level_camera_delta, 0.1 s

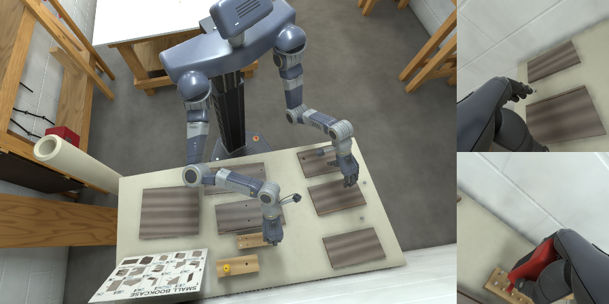R 106 1038 88, -2 100 -1, 16 -1 -99, 33, tips 24 23 124, 16 73 125, 3 71 125, -13 61 121, -28 68 109. L 400 1031 324, 0 100 0, -48 0 88, 96, tips 15 12 123, 21 -106 124, 4 -106 125, -13 -107 122, -28 -104 102. Base. Camera 2031, -7 91 40, 100 8 0

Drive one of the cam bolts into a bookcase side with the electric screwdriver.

R500499500500500500486t496549474i504469490m502483494r501506502l500501500 L500500500500500500500
